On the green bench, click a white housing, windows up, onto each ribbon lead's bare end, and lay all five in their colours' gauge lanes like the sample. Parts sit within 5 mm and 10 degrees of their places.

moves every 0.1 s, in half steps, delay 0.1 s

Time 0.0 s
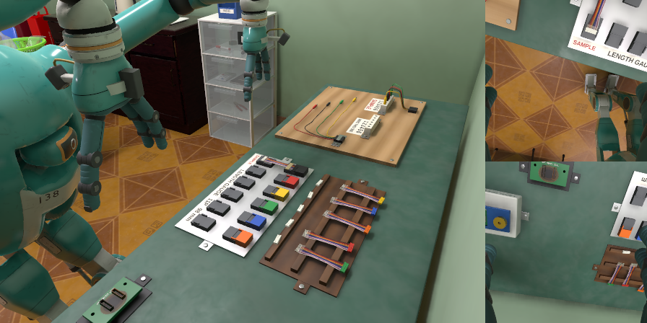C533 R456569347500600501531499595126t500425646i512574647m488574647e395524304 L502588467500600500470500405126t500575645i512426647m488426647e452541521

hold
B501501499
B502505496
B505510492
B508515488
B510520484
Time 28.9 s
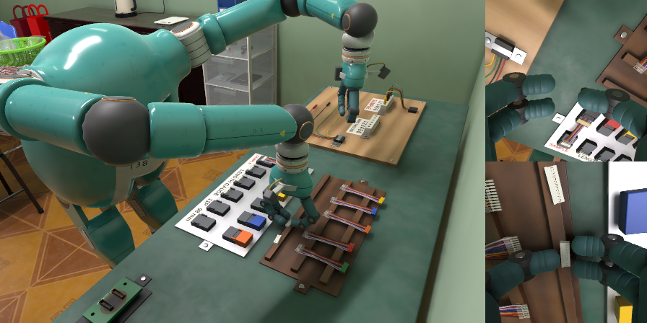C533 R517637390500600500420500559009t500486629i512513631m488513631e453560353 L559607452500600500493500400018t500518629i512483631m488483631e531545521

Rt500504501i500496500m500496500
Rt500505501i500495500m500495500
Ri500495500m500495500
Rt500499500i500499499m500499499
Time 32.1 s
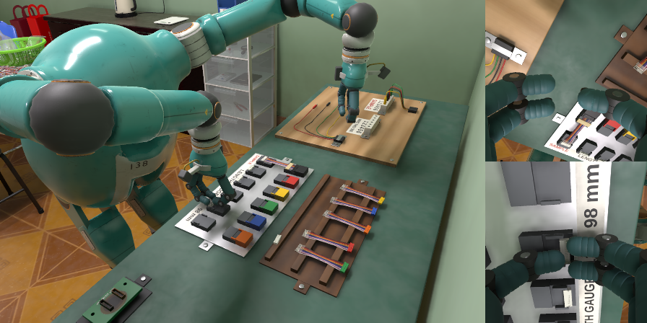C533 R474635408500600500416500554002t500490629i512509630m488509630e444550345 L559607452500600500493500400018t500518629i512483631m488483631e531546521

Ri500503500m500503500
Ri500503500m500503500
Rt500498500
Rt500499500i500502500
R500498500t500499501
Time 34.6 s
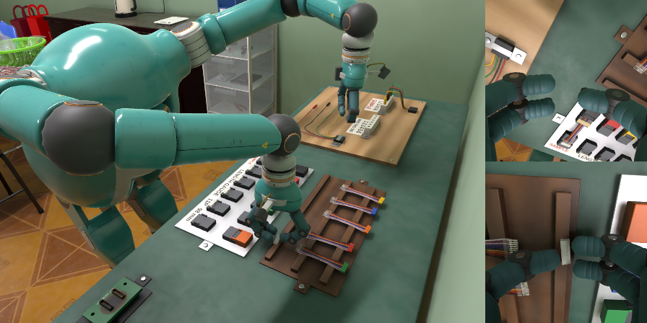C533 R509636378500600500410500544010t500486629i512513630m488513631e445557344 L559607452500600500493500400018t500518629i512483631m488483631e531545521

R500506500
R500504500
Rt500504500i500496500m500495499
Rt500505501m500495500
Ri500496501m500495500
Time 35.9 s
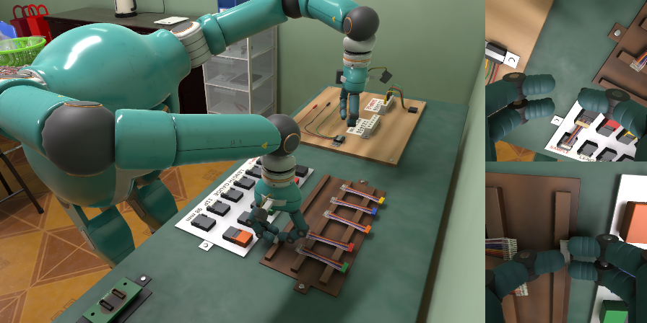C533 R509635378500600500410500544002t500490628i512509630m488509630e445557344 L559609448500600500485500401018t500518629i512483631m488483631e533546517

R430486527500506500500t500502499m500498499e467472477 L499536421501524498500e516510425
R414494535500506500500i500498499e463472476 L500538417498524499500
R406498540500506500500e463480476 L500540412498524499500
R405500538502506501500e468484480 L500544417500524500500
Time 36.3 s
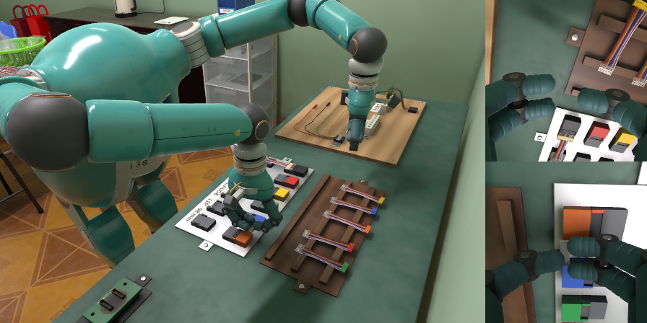C533 R494632384501600500412501547002t500490628i512509630m488508630e438552339 L560616431500600500467500406018t500518629i512483631m488483631e536549501

R408502538500506503500 L500550434500522500500
R412506536499504502500i500498500 L499556456498522499500
R427510532500504500500 L499554477498524499500
R447508524502506501500 L501540491498522499500
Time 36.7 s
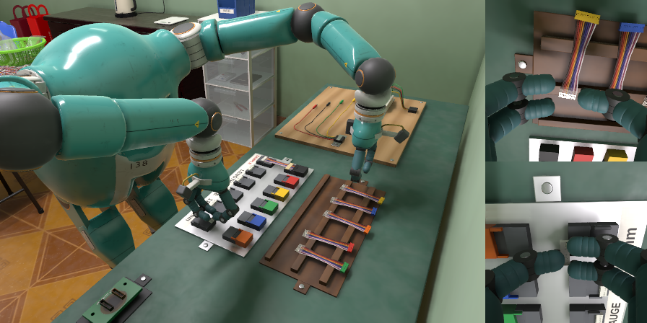C533 R474633392500600499414501551002t500490628i512509630m488508630e431549335 L560628416500600501451500413018t500518629i512483631m488483631e537556485

R471506514 L501524498500514500500
hold
hold
hold
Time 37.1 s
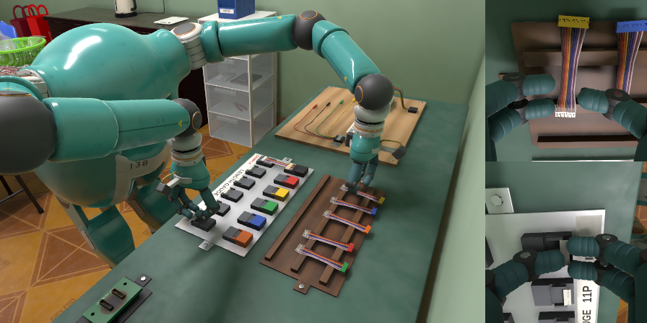C533 R466634395500600500415500553001t500490629i512509630m488508630e430549335 L560633415500600500441500419018t500518629i512483631m488483631e538559484

R502500501500498500500 L501506498498502499500
R505502503 L501514498498504499500
R503504502500498500500 L501516498
R502506501 L501512498
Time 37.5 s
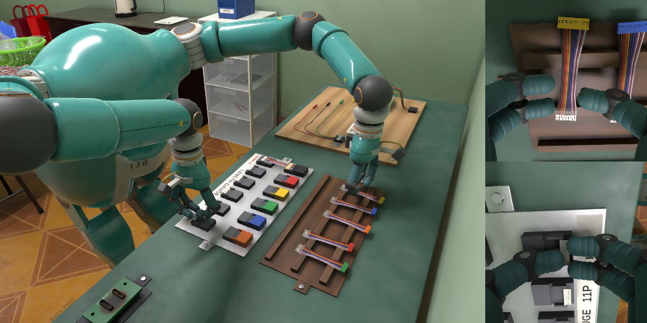C533 R467634396500600500415500553001t500490629i512509630m488508630e431550335 L560635415500600500440500420018t500518629i512483631m488483631e538560484

R500508500 L498508499
R500506500 L497506500
L500504500
hold
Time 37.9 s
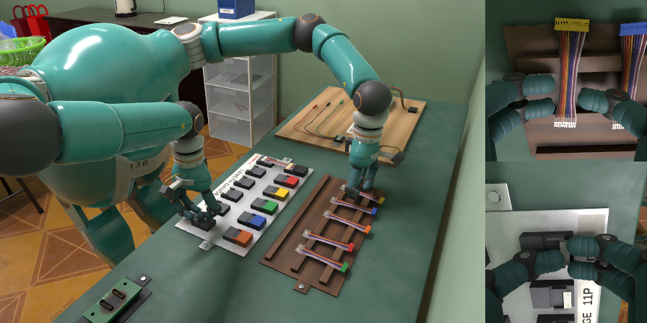C533 R467636396500600500415500552001t500490629i512509630m488508630e431551335 L560637414500600500440500420018t500518629i512483631m488483631e538561484

hold
Lt500495500i500504500m500504500
Rt500501500i500499500m500499500 Li500505500m500505500
Rt500499500i500501500m500501500 Lt500495500i500505500m500505500
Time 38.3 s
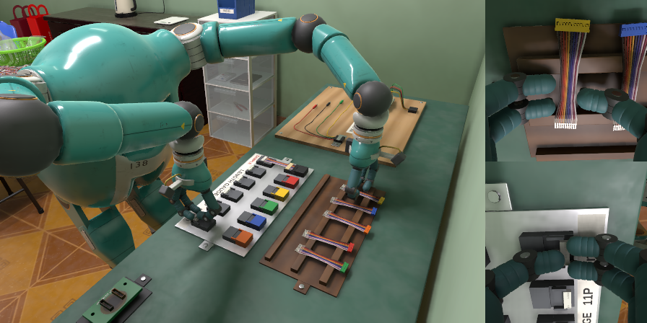C533 R467636396500600500415500552001t500490629i512509630m488508630e431551335 L560637414500600500440500420015t500516629i512485631m488485631e538561484

Rt500498500i500502500m500503500 Lt500496500i500505500m500505500
Rt500497500i500504500 Lt500499500i500505500m500502500
Rm500503500 Lt500500499i500501499m500502499
Rm500502500 Lt500498497i500502498m500503497
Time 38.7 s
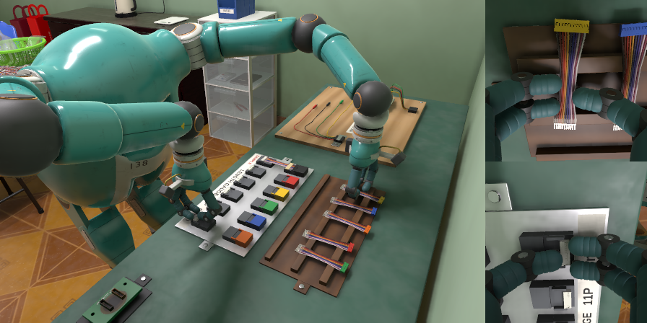C533 R467636396500600500415500552006t500488629i512511630m488511630e431551335 L560637414500600500440500420009t500514630i512489631m488488632e538561484

Rt500499500m500502500 Li500501498m500502498
Ri500501500 Lt500496498i500502499m500503499
R500492500e500490500 L500492500
R500484500t500495501i500504500m500504500e497484500 L497486500
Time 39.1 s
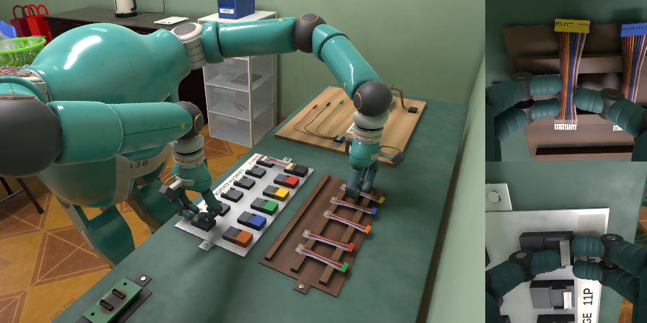C533 R467635396500600500415500552009t500487629i512513630m488513630e431551335 L560637415500600500440500420009t500514629i512489630m488488631e538561484

R495478504t500487501i500512500m500512500 L488482504i500503499
R491476506t500480502i500520502m500520502 L475486504
R488478506t500480508i500526514m500526514 L461488507
R488482506500506500500t500478515i500521515m500521515 L453488508502498501500
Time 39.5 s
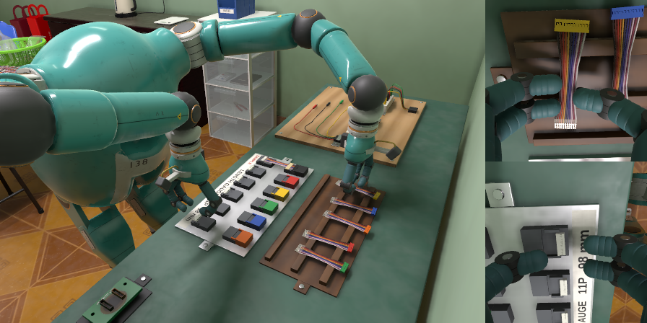C533 R466630396500600500415500552036t500473630i512526632m488526632e430547335 L556634415500600500440500420009t500514630i512489631m488488631e538559485

R494490505500538500500 L447490509
R499496502500572500500t500491508i500507505m500507505e499490502 L442494510500496500500
R500500500501588498500 L439500511e499484512
R500500500501590498500 L439500511e499486509
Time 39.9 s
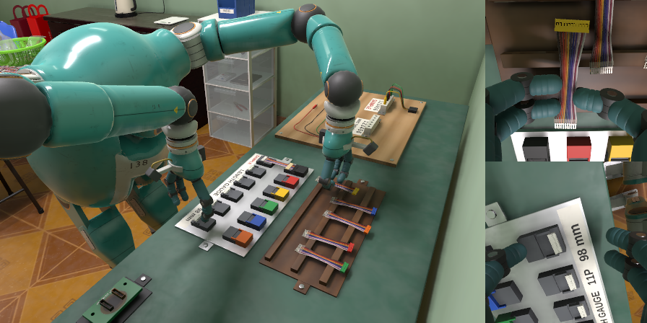C533 R464629397500600500439500579073t500454645i512545646m488545646e430545336 L544632417500600500442500419009t500514630i512489631m488488631e538556489

R500498500500590500500 L438496508499496502500e498488506
R500500500500592500500t500499500 L437502510e499494504
R500500500498590499500 L442500510502498501500
R500502503498584499500 L440502512502498501500
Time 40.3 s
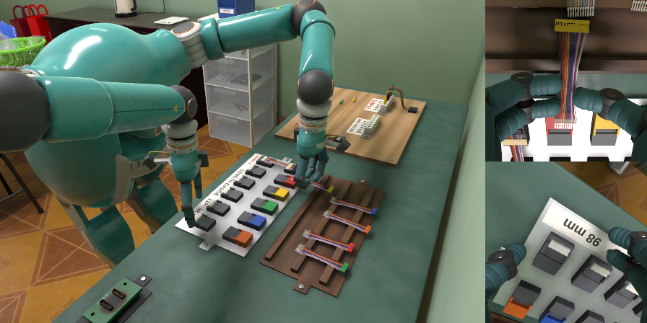C533 R464629397500600500504500600075t500454645i512546647m488546646e430543336 L530632419500600500444500417009t500514630i512489631m488488631e537553491

R512498525498558496500e527486521 L440500509500496500500
R523496550496532495500 L439502511
R532494569496520495500 L439502511500498500500
R538494578496518495500 L442504510500496503500
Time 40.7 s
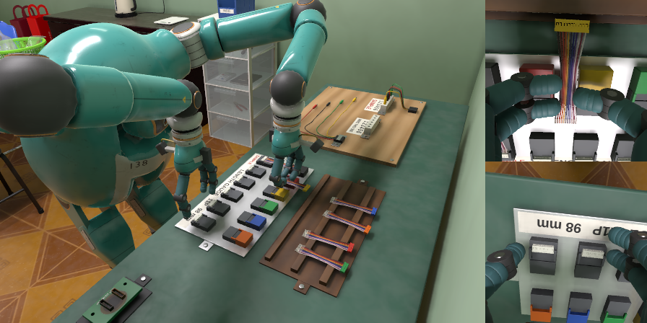C533 R468628405502600497541502591076t500453646i512546647m488546646e436542341 L517632421501600500445500416009t500514630i512489631m488488631e537552490

R539492581495516494500 L445504508
R535496576495516494500e560488578 L451506507500498500500
R526504560496516495500 L462506505
R519510540496516495500 L472504505
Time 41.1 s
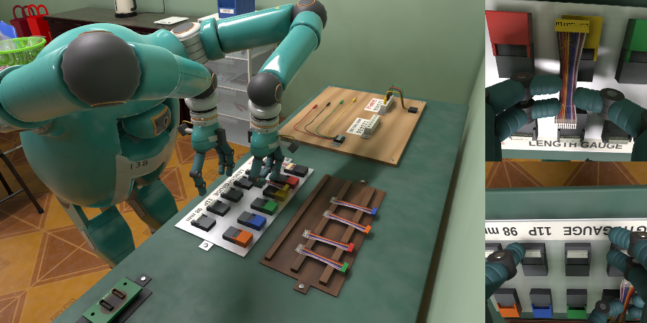C533 R475627422505600493553503585076t500453646i512546647m488546646e451540358 L505633423500600500447500415009t500514630i512489631m488488631e537552487

R511506520498510496500 L484502501
hold
L500500500
hold
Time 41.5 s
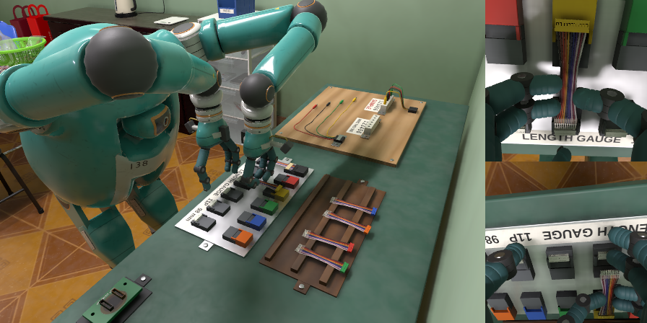C533 R477628425506599491558504581076t500453646i512546647m488546646e455540364 L502634423500600500447500415009t500514630i512489631m488488631e537553485

R500502500
R498506499 L493504503
R498508496 L487508505
R498512496 L489506505498502499500
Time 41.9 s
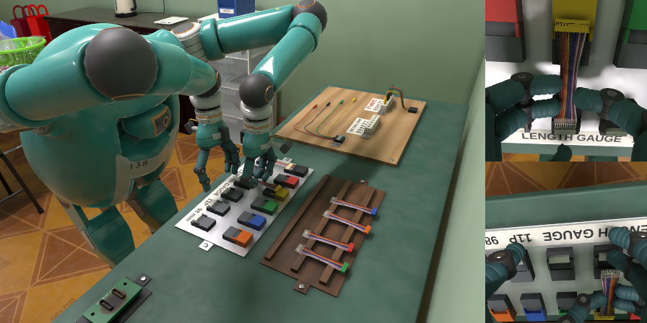C533 R477629425506599491558504582076t500453646i512546647m488546646e455541364 L501634424500600500447500415009t500514630i512489631m488488631e537553485

R501514496 L496504502
R500512497 L500504503
R501508498 L502506501t500497498i500502499
Lt500499500i500501500m500501500
